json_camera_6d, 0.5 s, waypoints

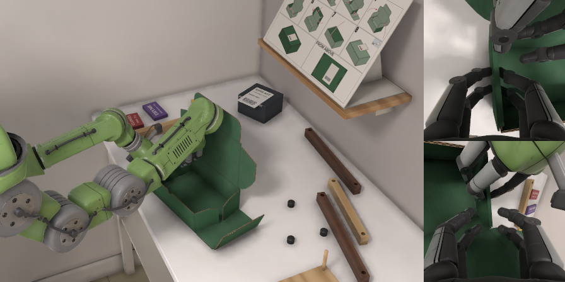R -90 22 1676, -28 35 89, -48 -86 18, 42, tips 18 -44 151, 18 14 147, -18 14 147, -18 -33 151. L -138 85 1704, 54 52 66, 52 41 -75, 3, tips 18 9 144, 18 -9 144, -18 -8 144, -18 11 142. Base. Camera 1125, 0 -81 -59
{"right": {"position": [-0.090, 0.022, 1.676], "rotation": [-0.831, 0.376, -0.409, -0.478, -0.860, 0.180], "gripper": 0.042, "thumb": [0.018, -0.044, 0.151], "index": [0.018, 0.014, 0.147], "middle": [-0.018, 0.014, 0.147], "ring": [-0.018, -0.033, 0.151]}, "left": {"position": [-0.138, 0.085, 1.704], "rotation": [0.661, -0.749, 0.047, 0.521, 0.413, -0.747], "gripper": 0.003, "thumb": [0.018, 0.009, 0.144], "index": [0.018, -0.009, 0.144], "middle": [-0.018, -0.008, 0.144], "ring": [-0.018, 0.011, 0.142]}, "base": [0.000, 0.000, 0.000]}

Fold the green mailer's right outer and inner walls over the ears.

{"right": {"position": [-0.047, 0.071, 1.574], "rotation": [-0.948, -0.190, -0.255, 0.055, -0.888, 0.457], "gripper": 0.048, "thumb": [0.018, -0.032, 0.146], "index": [0.018, 0.032, 0.147], "middle": [-0.018, 0.031, 0.147], "ring": [-0.018, -0.032, 0.147]}, "left": {"position": [-0.138, 0.089, 1.703], "rotation": [0.691, -0.723, 0.012, 0.525, 0.490, -0.696], "gripper": 0.000, "thumb": [0.019, -0.016, 0.129], "index": [0.018, 0.024, 0.122], "middle": [-0.018, 0.025, 0.122], "ring": [-0.018, -0.015, 0.127]}, "base": [0.000, 0.000, 0.000]}
